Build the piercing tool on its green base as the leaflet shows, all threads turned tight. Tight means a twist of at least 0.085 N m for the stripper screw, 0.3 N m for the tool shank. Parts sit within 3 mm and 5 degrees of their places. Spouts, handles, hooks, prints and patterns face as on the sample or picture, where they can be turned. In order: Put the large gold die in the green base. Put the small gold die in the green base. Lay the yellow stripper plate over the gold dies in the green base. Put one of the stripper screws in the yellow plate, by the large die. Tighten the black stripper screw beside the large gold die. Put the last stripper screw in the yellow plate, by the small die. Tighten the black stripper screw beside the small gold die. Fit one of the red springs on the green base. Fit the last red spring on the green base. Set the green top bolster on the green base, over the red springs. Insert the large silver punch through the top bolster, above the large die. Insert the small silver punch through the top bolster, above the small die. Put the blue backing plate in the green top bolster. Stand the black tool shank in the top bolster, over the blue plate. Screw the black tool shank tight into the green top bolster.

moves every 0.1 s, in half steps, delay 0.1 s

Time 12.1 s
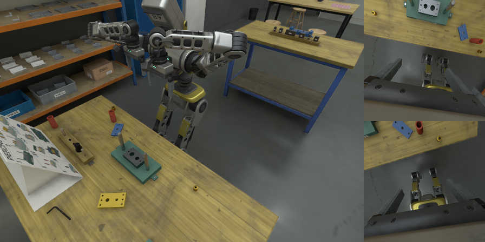C542 R443630490500600500427500568110e387594531 L480619428500600500427500568110e552572434

hold
R500496500 L500496500
R500482500e500482500 L500482500e500482500
R500466500e500464500 L500466500e500464500
R500454500e500456500 L500454500e500456500
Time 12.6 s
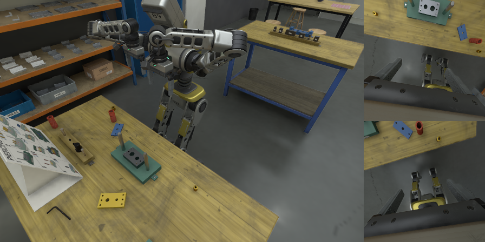C542 R443628490500600500427500568110e387592531 L480617428500600500427500568110e552571434

R500448500e503454499 L500448500e499456502
R500454500e502456501 L500454500e499458502
R500460500e500460500 L500460500e500460500
R500462500e500462500 L500462500e500460500
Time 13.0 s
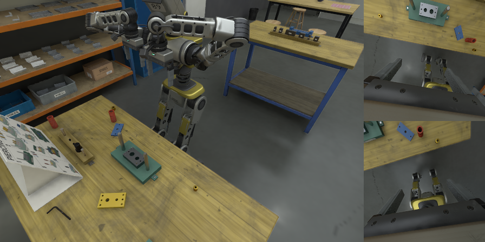C542 R443617490500600500427500568110e387582531 L480606428500600500427500568110e552561435

R500462500e500462500 L500462500e500460500
R500466500e498464499 L500466500e501462498
R500478500e498472499 L500478500e502470497
hold
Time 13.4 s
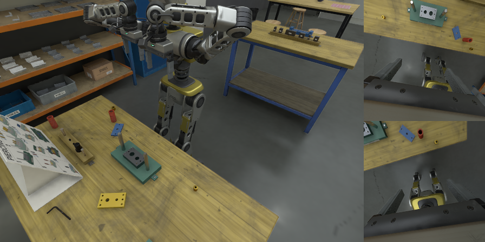C542 R443609490500600500427500568110e387574531 L480598428500600500427500568110e552552435

hold
R500500500 L500500500
hold
hold
R494508499500500500460e496500507
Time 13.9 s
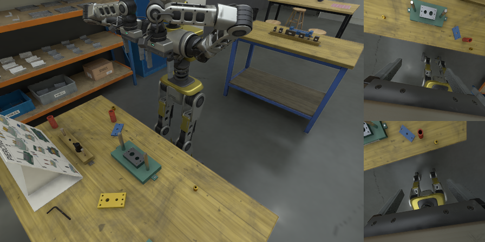C542 R443609490500600500427500568110e387572531 L480598428500600500427500568110e552551434

R485520498500500500460e492498516
R472540497500500500460e486508524
R461558495500498500474e477526526
R451570492
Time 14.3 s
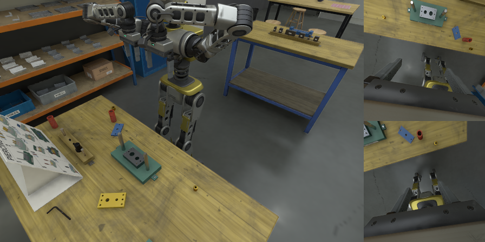C542 R440614490500600500427500568053e385573534 L480597429500600500427500568110e552551434

R447578491
R444580492
R443580494499498502500
R444580492
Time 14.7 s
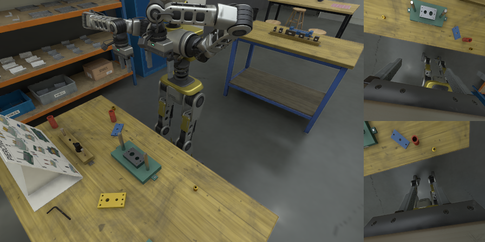C542 R429630488500600501427500568044e379584540 L480598428500600500427500568110e552550434

R444580492500498500500
R444580492
R444580492
R444580492499498502500
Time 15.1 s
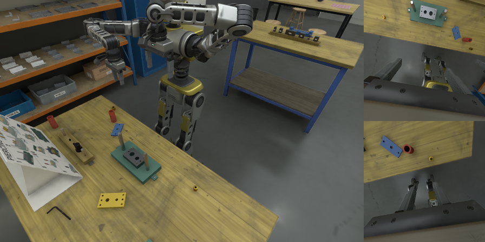C542 R418646487500600501426500567044e376595546 L480598428500600500427500568110e552550434

R447580491
R451582492
R459582494
R473572498
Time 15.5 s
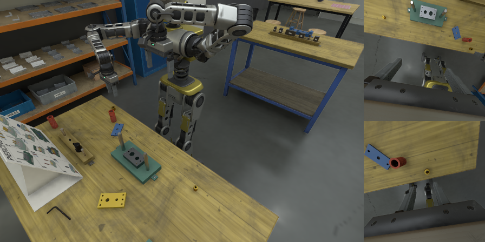C542 R405666485500600500425500566044e375603550 L480597428500600500427500568110e552550434

R487558499
R497542498
R501526498
hold
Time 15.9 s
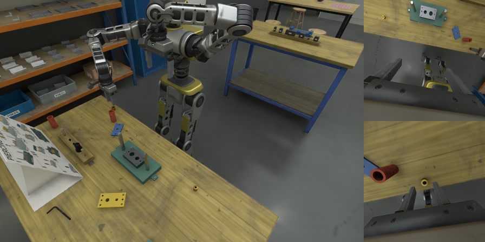C542 R401679484500600500425500566044e376610550 L480597428500600500427500568110e552550434

R500502500
hold
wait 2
R501510503500498500500
R500522504
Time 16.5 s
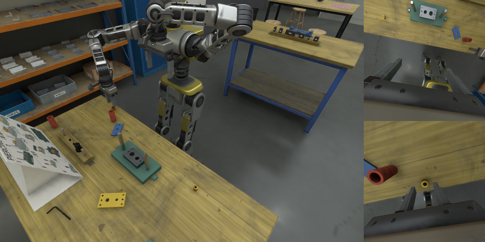C542 R401681484500600500425500566044e376610550 L480597428500600500427500568110e552550434

R501530503
R500530500
R500526500
R500518500
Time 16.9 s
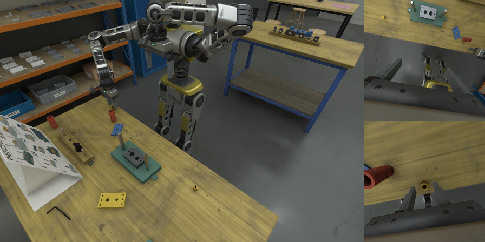C542 R401687485500600500424500566044e377613550 L480597428500600500427500568110e552550434

R500508500
hold
hold
R500500500498500499460
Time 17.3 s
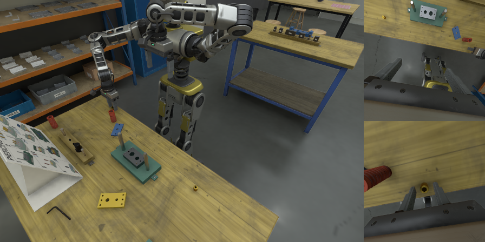C542 R401689485500600500424500565044e377614550 L480597428500600500427500568110e552550434

R500500500498500499460
R500500500500500500464
hold
hold
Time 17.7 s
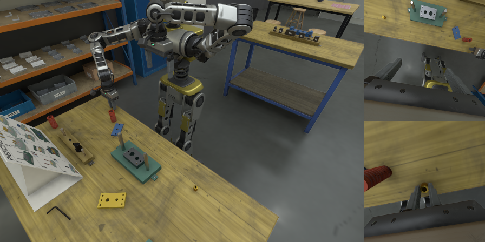C542 R401689485500600500424500565021e377614550 L480597429500600500427500568110e552550434

hold
R500488500
R500474500
R500450500
R500428500
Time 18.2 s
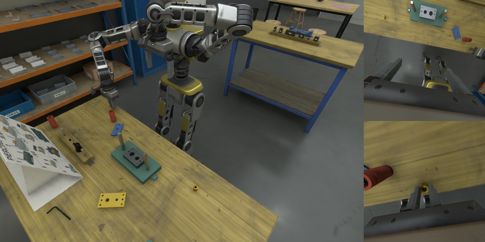C542 R401686485500600500424500565021e377613550 L480597428500600500427500568110e552550434

R500420500
R499424502
R500442500
R500464500
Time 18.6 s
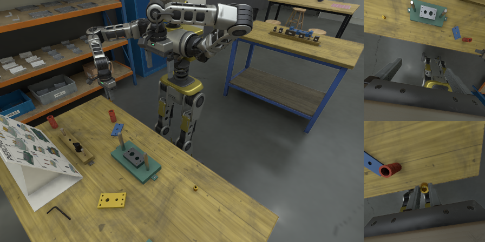C542 R401672485500600499424500565021e375606552 L480597428500600500427500568110e552550434

R500486500
hold
R500500500
hold
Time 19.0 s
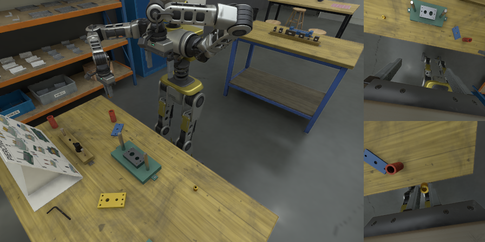C542 R401666485500600500424500565021e375604552 L480597428500600500427500568110e552550434

hold
B500500505
B500500514
B500500525
R501500498 B500500534
L503500499 B500500543
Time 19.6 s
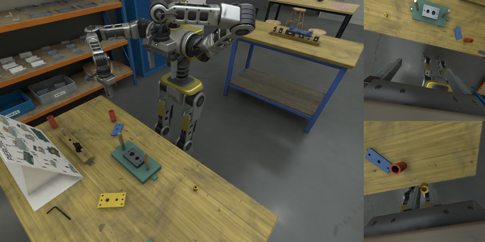C542 R403666481500600500422500562021e375604547 L484597428500600500424500565110e556550436

B500500551
B500500559
R501500498 B500500565
B500500571
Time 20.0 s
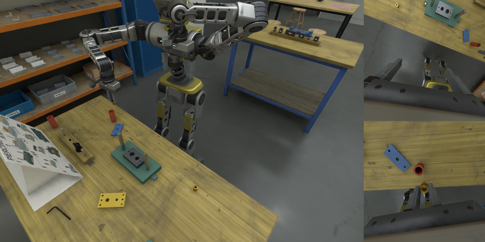C542 R412666467500600500413500550020e374604528 L501597427500600500415500553110e570551446

B500500575
B500500577
L502500501 B500500579
B500500580
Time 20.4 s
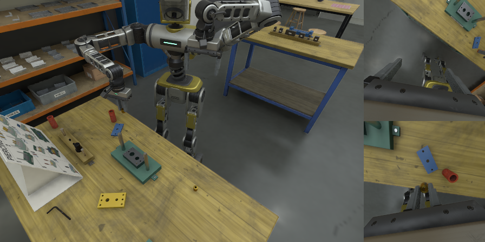C542 R429666449500600500404500529020e379604500 L525597430500600500406500533110e588551465

B500500579
B500500576
B500500572
B500500567
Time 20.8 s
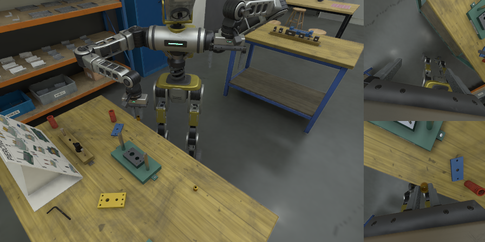C542 R452666435500600500400500505020e390604473 L549598440500600500400500509110e602551489

B500500562
L498500499 B500500555
B500500547
B500500538
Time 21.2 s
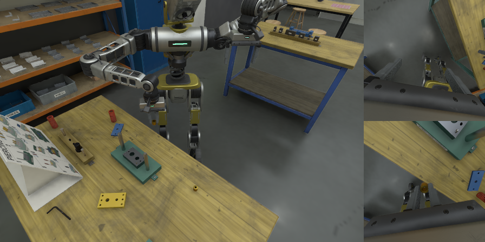C542 R469666429500600500401500488020e404604453 L564598450500600500400500492110e609551509

B500500529
R497500501 B500500519
L498500499 B500500509
B506500505
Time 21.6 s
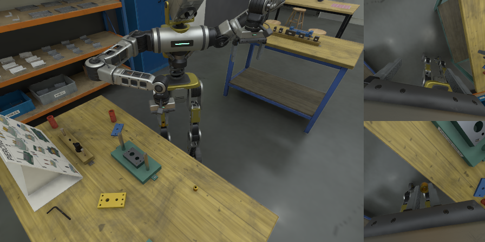C542 R481666427500600500403500477020e411604445 L573598458500600500402500481110e610551520

B519500510
B534501519
R503502495 B547501526
B553501530
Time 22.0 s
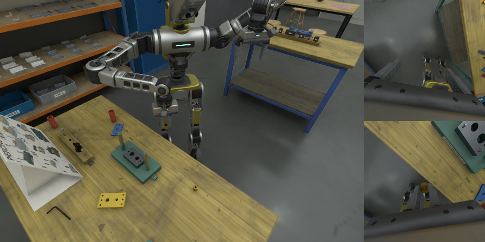C542 R484665422501600499403500475020e416604435 L575597456500600499402500478110e612550516

B553501530
B546501526
B533501519
R498498503 B517501510
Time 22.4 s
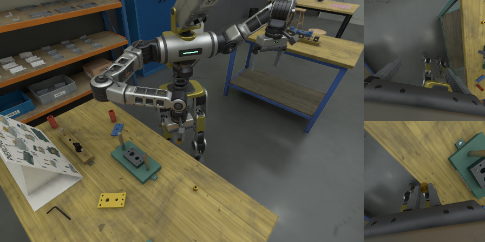C542 R501666396500600500406500465020e430604406 L589598438500600500405500469110e619550504

hold
hold
hold
hold
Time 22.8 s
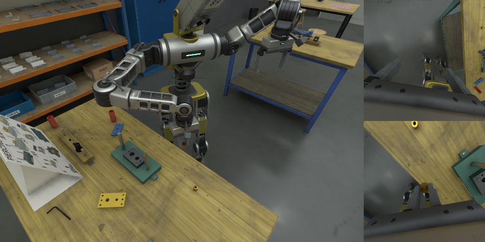C542 R505665392500600500407500464020e433604401 L592597436500600500405500467110e620550502

hold
hold
R500498500
R500488500
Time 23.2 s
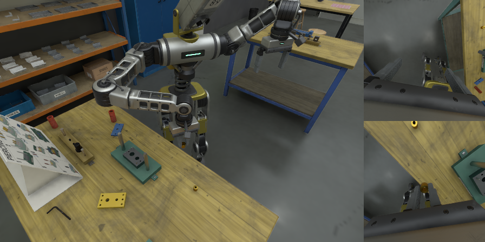C542 R505665392500600500407500464020e433604401 L592598436500600500405500468110e620550502

R497476501
R486464501500498500500
R471458499
R445470498500494500500
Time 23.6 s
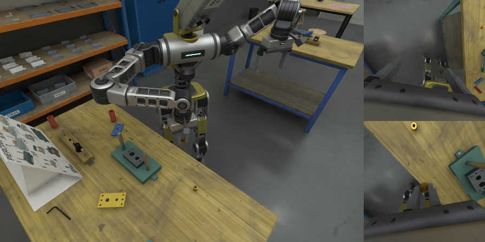C542 R503661392500600500407500463020e432602401 L592598436500600500405500468110e620550502

R419488498500490500500
R405506499502490501500
R401514499502490501500
R401518499499488502500
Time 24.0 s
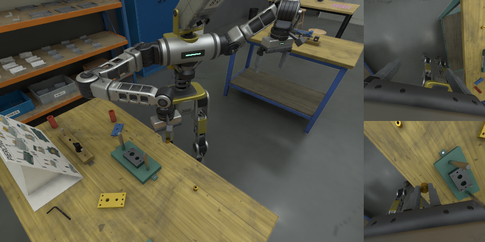C542 R485658392501600500410501457020e417600409 L592598436500600500405500468110e620550502

R401518499499488502500
R399520498502488501500
R401520499502490501500
R406524497499490502500
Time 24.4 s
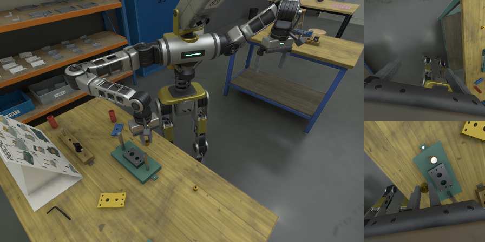C542 R463662391500600500414501449020e401601423 L592598436500600500405500468110e620550502

R418532497499490502500
R444542499500494500500
R472546500
R491538499
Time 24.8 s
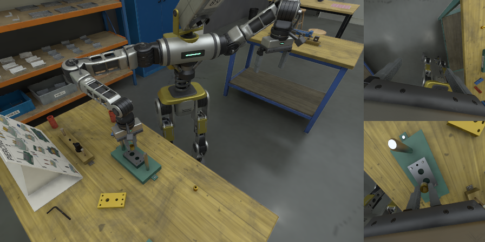C542 R448670391500600500417500444020e393601435 L592597436500600500405500467110e620550502

R498524499
R500512500
hold
hold
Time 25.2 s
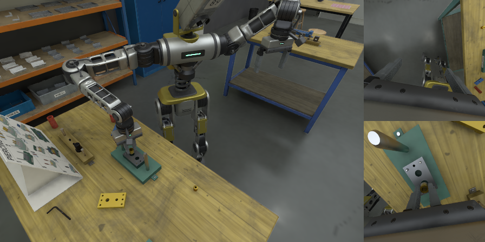C542 R447675391500600500417500444020e393602435 L592598436500600500405500468110e620550502

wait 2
R500506500
R500512500
R500514500
R498514499
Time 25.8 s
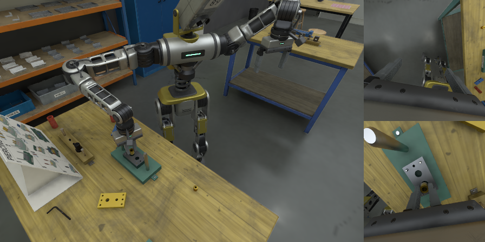C542 R447676391500600500417500444020e393602435 L592598436500600500405500468110e620550502

R500514500
R500514500
R501512498500498500500
R501514498
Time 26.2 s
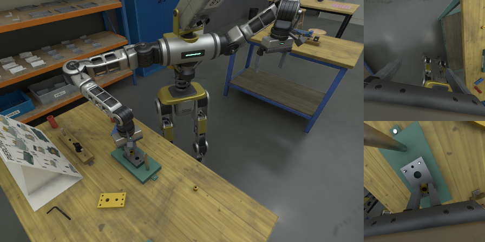C542 R447679391500600500417500445020e393603434 L592597436500600500405500468110e620550502

hold
hold
hold
hold
R502502501500500500511
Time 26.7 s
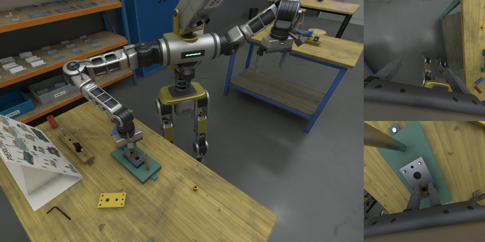C542 R447680391500600500417500444020e394603434 L592598436500600500405500468110e620550502

hold
hold
hold
R500498500
R500492500
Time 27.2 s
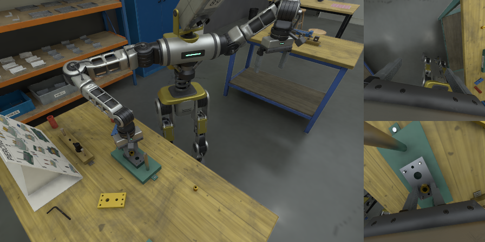C542 R447680391500600500417500444031e394603434 L592598436500600500405500467110e620550502

R500486500
R500484500
R500486500
R500492500
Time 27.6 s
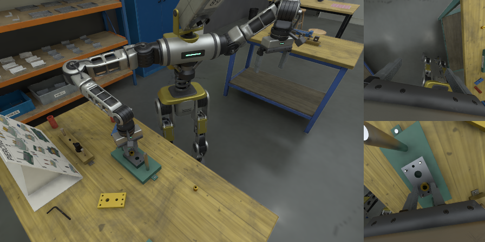C542 R447678391500600500417500444031e393603435 L592598436500600500405500468110e620550502

hold
hold
R498500499500500500478
hold
hold
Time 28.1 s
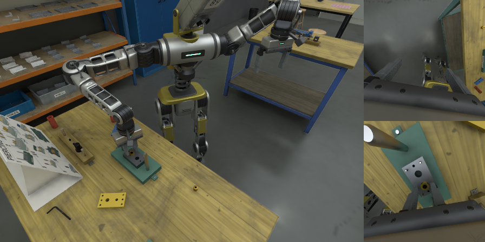C542 R447677391500600500417500444030e393602435 L592598436500600500405500468110e620550502

hold
R500504500
R500510500
R500514500
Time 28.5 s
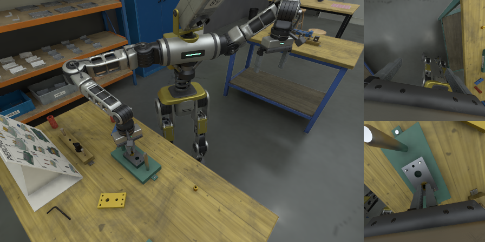C542 R447677391500600500417500444009e393602435 L592598436500600500405500468110e620550502

R502518501
R502520501
R500524500
R502524501
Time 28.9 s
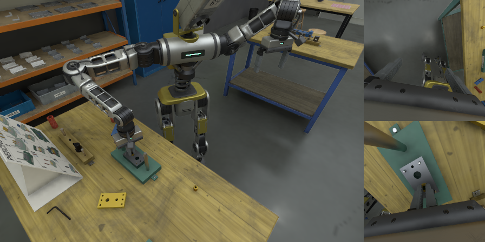C542 R447680391500600500417500444009e393603434 L592597436500600500405500468110e620550502

R502522501
R500526500
hold
hold
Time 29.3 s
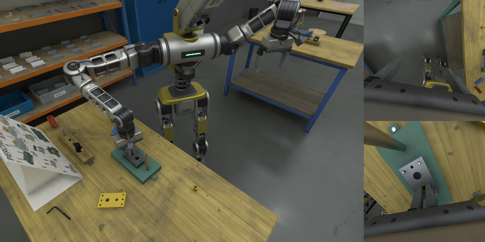C542 R447681391500600500417500444008e394603434 L592598437500600499405500468110e620550502

R500514500
R502496501
R509468501
R522440499
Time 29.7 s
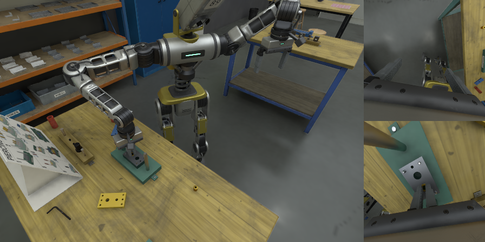C542 R447681391500600501417500444009e394603434 L592598436500600500405500467110e620551502

R550442498e515490472
R581460493500500500531e538494441
R599482490
R606498491
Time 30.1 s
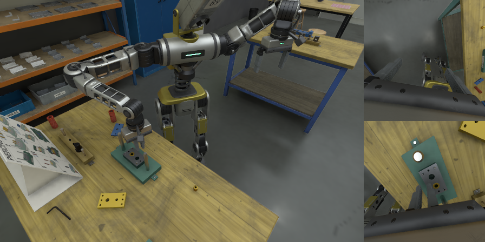C542 R460669390500600500417500444029e397602428 L592598436500600500405500467110e620550502

R608502488
R607502478
R602504466
R595504454
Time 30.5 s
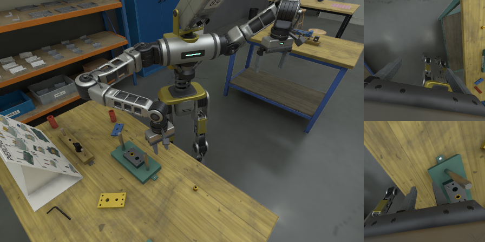C542 R484670386500600500417500444040e414604411 L592597436500600500405500468110e620550502

R589504441
R583504431
R577502422
R570504418
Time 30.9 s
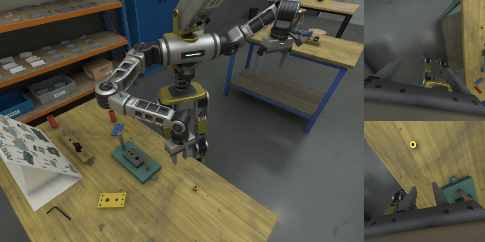C542 R503670373499600501417500444040e434606401 L592597436500600500405500468110e620550502

R563510419
R557518425
R539534446
R519546472
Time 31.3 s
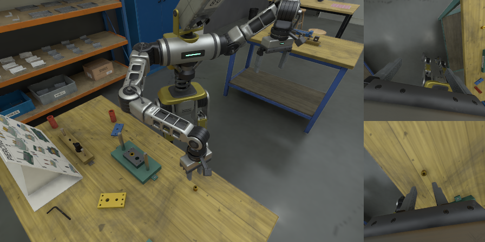C542 R517673357500600501417500444040e456608397 L592598436500600500405500468110e620550502

R503542488
R499528495
R498514499
R500506500
